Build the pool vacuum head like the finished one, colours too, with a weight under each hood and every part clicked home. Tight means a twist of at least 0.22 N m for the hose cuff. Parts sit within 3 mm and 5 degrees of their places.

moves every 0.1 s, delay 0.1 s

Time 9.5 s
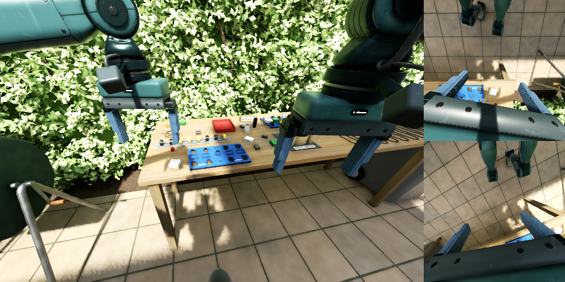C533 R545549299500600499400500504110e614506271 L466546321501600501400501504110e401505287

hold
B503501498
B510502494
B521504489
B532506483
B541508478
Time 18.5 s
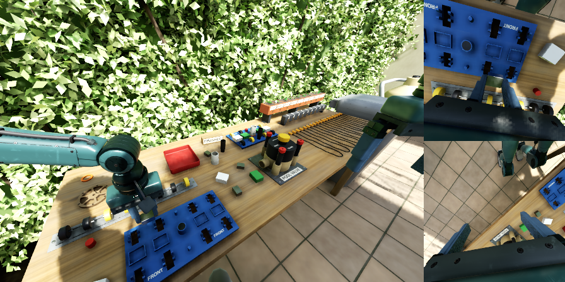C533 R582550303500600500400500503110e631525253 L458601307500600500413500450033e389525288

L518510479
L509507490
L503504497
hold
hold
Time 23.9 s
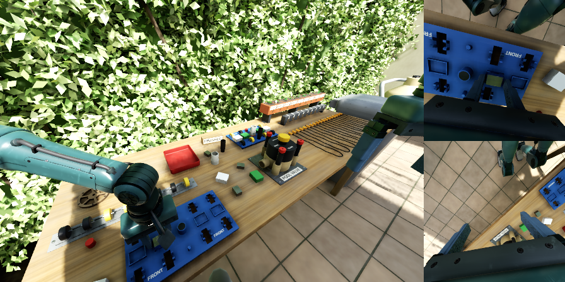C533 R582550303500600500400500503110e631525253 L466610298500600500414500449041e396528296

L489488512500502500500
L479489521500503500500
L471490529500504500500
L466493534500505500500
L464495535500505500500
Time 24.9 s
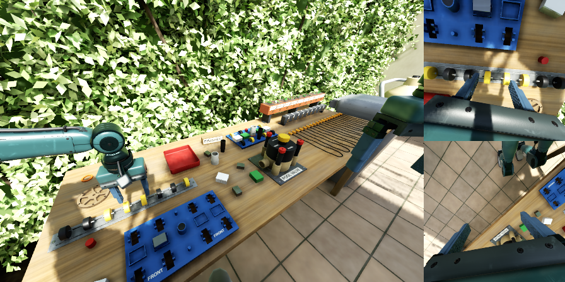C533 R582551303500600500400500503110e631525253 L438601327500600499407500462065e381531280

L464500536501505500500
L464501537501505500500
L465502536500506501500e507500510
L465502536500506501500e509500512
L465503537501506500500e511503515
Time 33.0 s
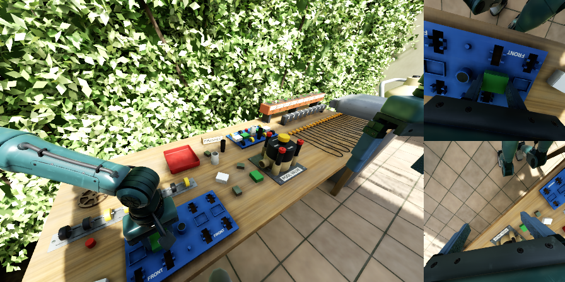C533 R582550303500600500400500503110e631525253 L466613299500600500414500449046e397530297

L500504500
L500507500
L499511500
L499514500
L500516500e505505505
L500517500
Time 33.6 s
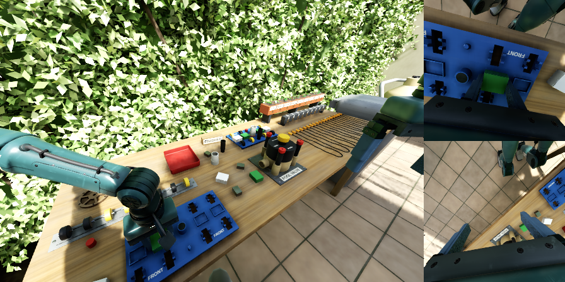C532 R582551303500600500400500503110e631525253 L466614300500600500414500449046e397531298

L500516500
L500511500
L500506500
L500502500
L500499500
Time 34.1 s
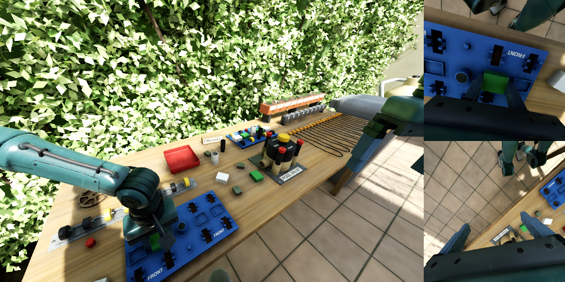C533 R582550303500600500400500503110e631525253 L466613299500600500414500449046e397529297

L500498500
hold
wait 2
L500500500
L500500500500499500510
L500500500500499500507
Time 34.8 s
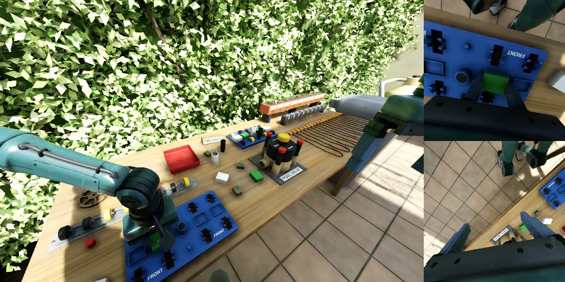C533 R582550303500600500400500503110e631525253 L466614299500600500414500449046e397529297

hold
hold
L500499500
L500494500
L500489500
L499486500
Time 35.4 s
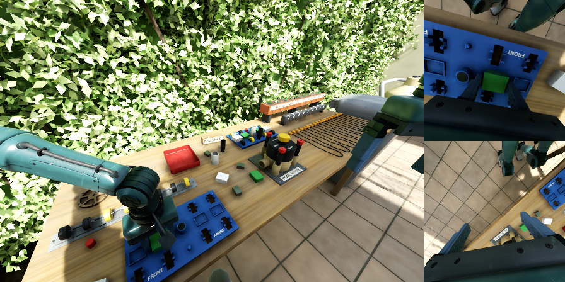C533 R582550303500600500400500503110e631525253 L466612299500600500414500448053e397529297

L497485501
L488486506
L477488512499500500485
L465491515
L457493516e468507463
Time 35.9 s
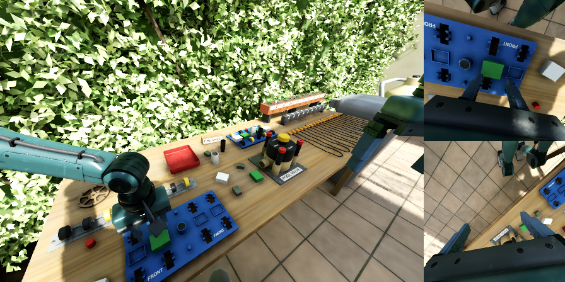C533 R582550303500600500400500503110e631525253 L460605302500600500414500449047e390527290

L453495514e468510459
L452496510
L455499503e476525460
L457502498
L459504491
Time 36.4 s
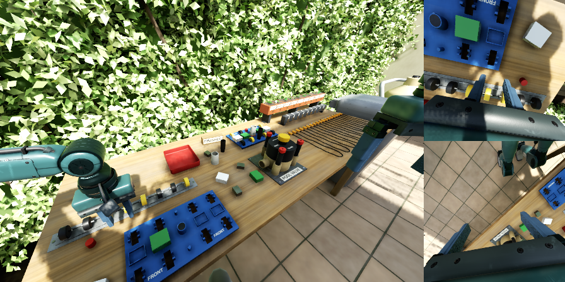C533 R582550303500600500400500503110e631525253 L434602307501600500414500449038e372538263

L463505486500501501500
L470510483
L477514483
L486515487
L494513494
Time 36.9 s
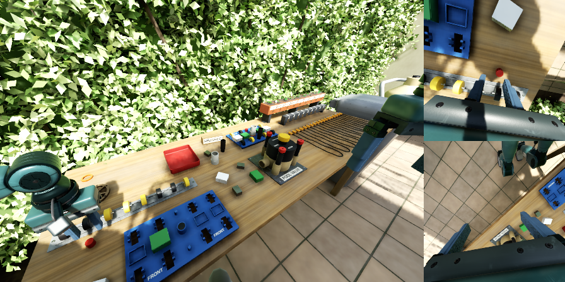C533 R582550303500600500400500503110e631525253 L417607300500600500414500449038e367549243

L498508499
L500503500
hold
hold
L501504500
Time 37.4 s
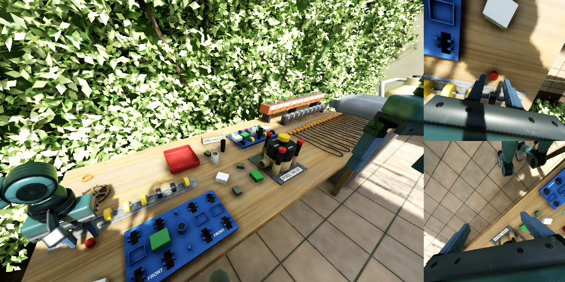C533 R582550303500600500400500503110e631525253 L416610299500600500414500449038e367549243

L502509500
L501513499501499500500
L501514499
L500510500
L500506501
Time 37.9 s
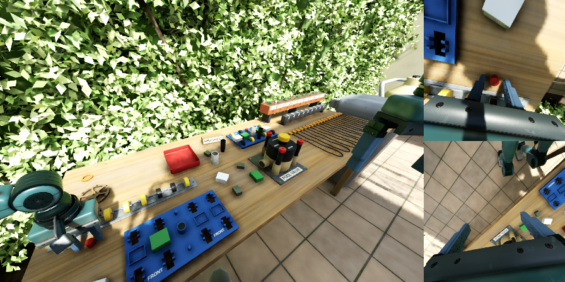C533 R582550303500600500400500503110e631525253 L417616299500600501414500449038e367549243

hold
hold
L500500500500500500462
hold
hold
hold
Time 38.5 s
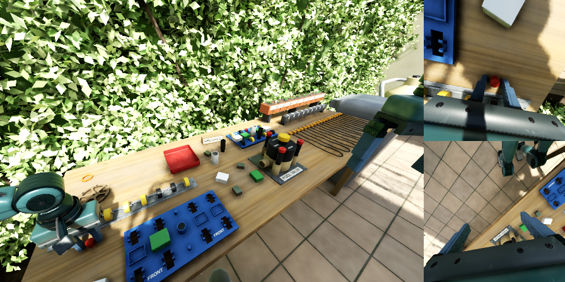C533 R582550303500600500400500503110e631525253 L417617299500600501414500449027e367549244

hold
hold
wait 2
L500492500
L501483500
L503474502
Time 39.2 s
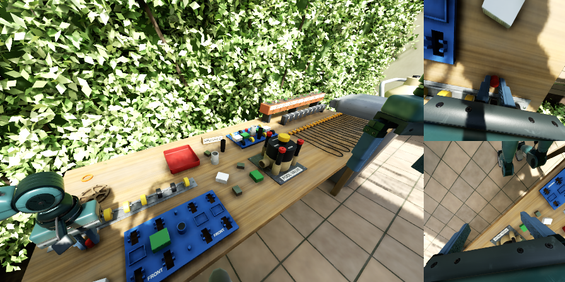C533 R582550303500600500400500503110e631525253 L417615299500600501414500449018e367549244

L507470504
L518474509
L529483513
L537489514
L542493512
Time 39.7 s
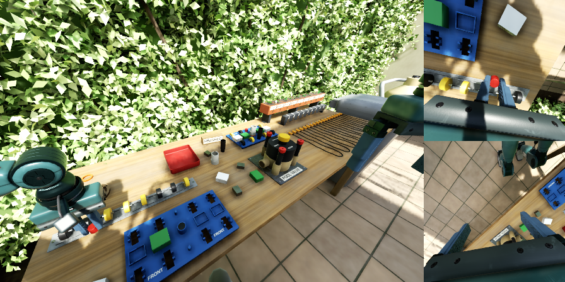C533 R582550303500600500400500503110e631525253 L425602302499600501414500449018e369544253

L545495508
L546497504
L547499500500501499500
L548501497
L549502493
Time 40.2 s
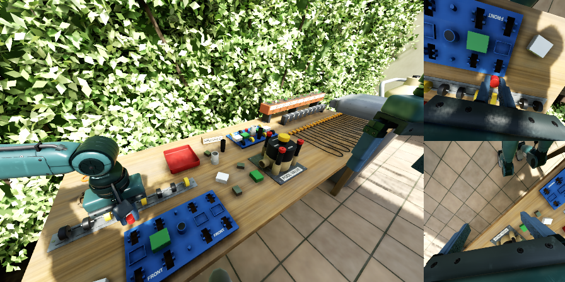C533 R582550303500600500400500503110e631525253 L449600306499600500414500449018e380533279

L550504489e541488541
L549505485e545490538
L548507483e548494535
L543509483e546499529
L536511483e541504523
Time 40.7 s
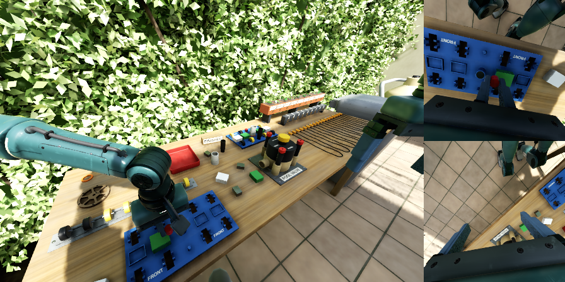C533 R582551303500600500400500503110e631525253 L475602300499600500414500449018e404528302

L523509489e527503513
L510507496
hold
hold
hold
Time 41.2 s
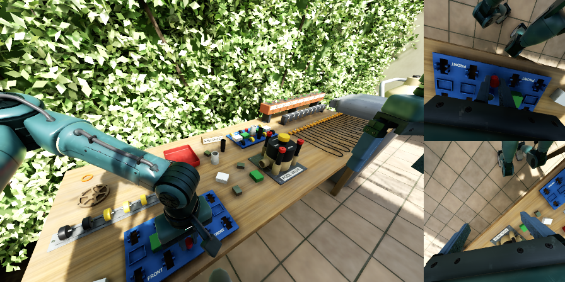C533 R582550303500600500400500503110e631525253 L486606295500600500414500449018e417529308

hold
L500507500
L500514500
L500514500
L499509500
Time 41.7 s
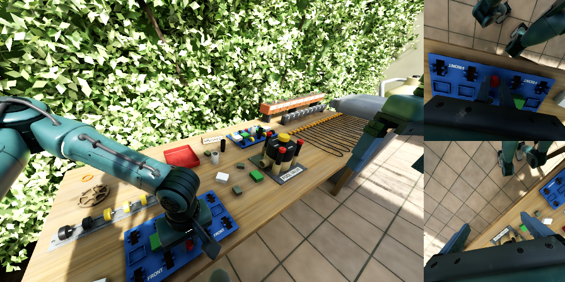C533 R582550303500600500400500503110e631525253 L486610295500600500414500449018e417531309

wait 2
L500500500
hold
L500501500
L500504500
L500507500
L500508500
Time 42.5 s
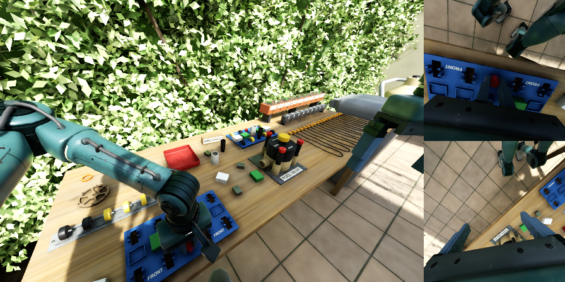C533 R582550303500600500400500503110e631525253 L486612295500600500414500449018e417533310

L500509500
L500511500
L500512500
L500513500
L500512500
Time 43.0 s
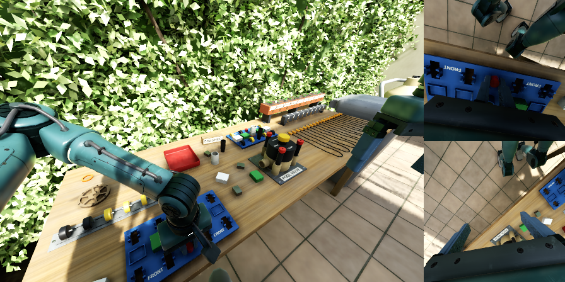C532 R582550303500600500400500503110e631525253 L486613295500600501414500449018e418534310

L500509500
L500505500
L500501500
L500498500
hold
hold
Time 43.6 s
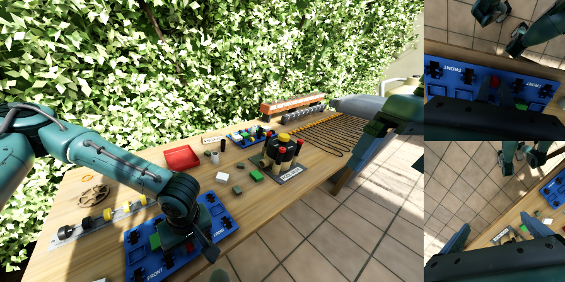C533 R582550303500600500400500503110e631525253 L486613295500600500414500449018e417533310

hold
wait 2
L500500500500500500511
hold
L500500500
hold
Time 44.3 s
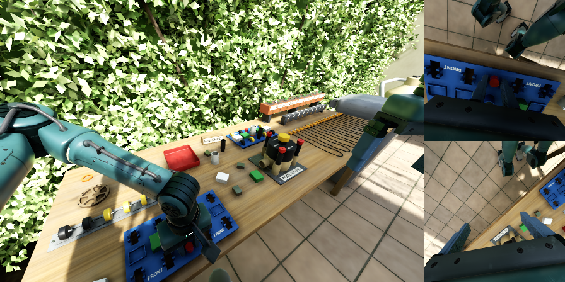C533 R582550303500600500400500503110e631525253 L486613295500600500414500449029e417534310

L500500500
L500495500
L500489500
L499486500
L497486502500501500531
L488487507500502500500e484491491
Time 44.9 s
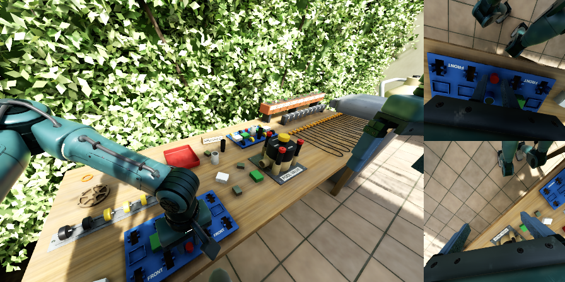C533 R582550303500600500400500503110e631525253 L486609295500600500414500449029e416531309

L478489512500504500500e473493486
L467491518500506500500e462497479
L460494522499507500500e458503474
L456495525499508500500e458505470
L456495525500508500500e463505469
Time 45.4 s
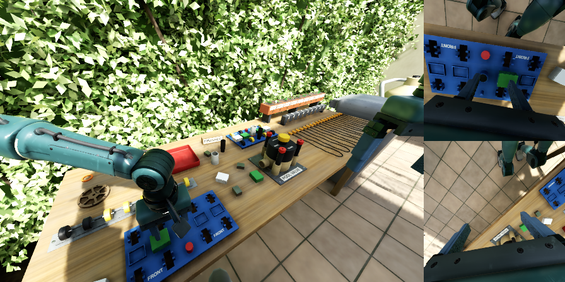C533 R582550303500600500400500503110e631525253 L472603303500600500410500457060e400530299

L456496524500509500500
L456496524500509501500
L455497525501509501500
L455498525501508501500
L456498524500508500500
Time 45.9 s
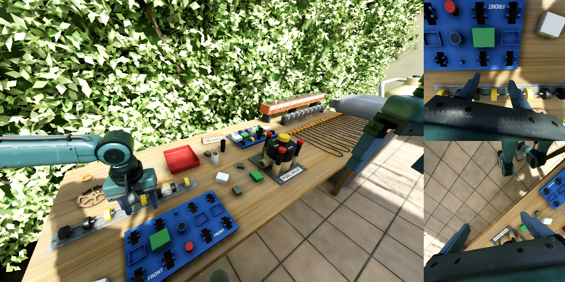C533 R582550303500600500400500503110e631525253 L448601316500600500404500472060e382534282

L457498524500509500500e489503482
L456499525500509501500
L456500525500509501500
L456501524500509500500
L456502524500508500500
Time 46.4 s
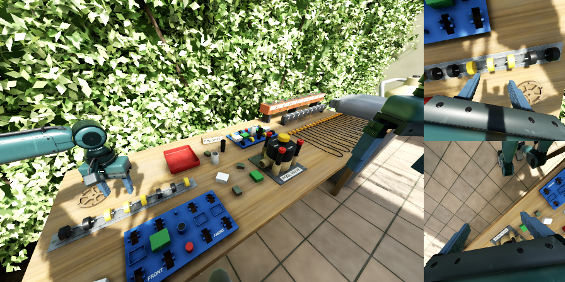C533 R582550303500600500400500503110e631525253 L424600330500600500401500488060e376537273

L457502524500508501500
L455503525501509501500
L456503525501509500500e503498506
L456504525500509500500
L457504525500508501500
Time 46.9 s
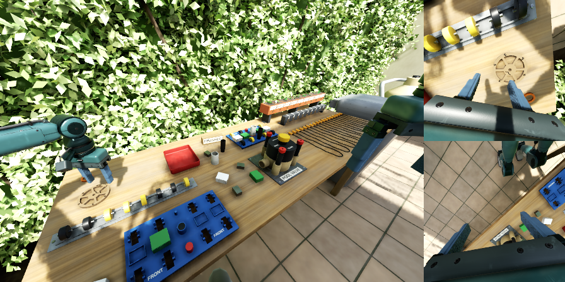C533 R582550303500600500400500503110e631525253 L399602343501600500400501504060e375538272

L456506525501508501500
L456506525501509500500
L459507524500509500500
L465512521500507501500
L474518517501505501500
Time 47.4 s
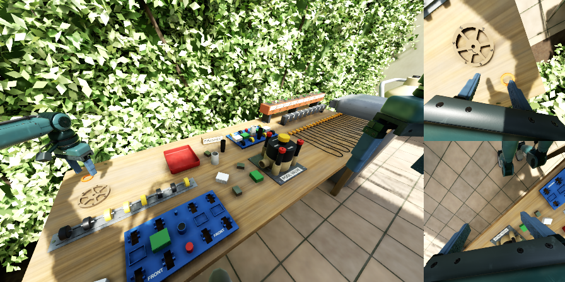C533 R582550303500600500400500503110e631525253 L375605356501600499402501520060e381541282

L485520510501504500500
L494517504
L499510502
hold
hold
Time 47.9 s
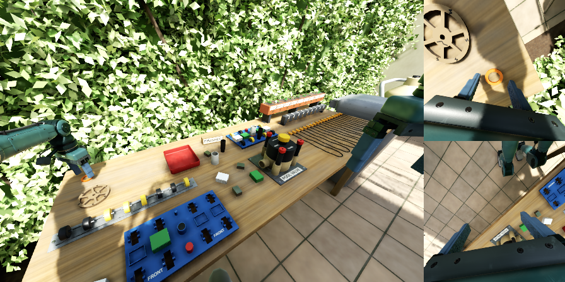C533 R582550303500600500400500503110e631525253 L366613360500600500403500525060e386546289

L500500500
L500501500
L500505500
L500509500
L500509500
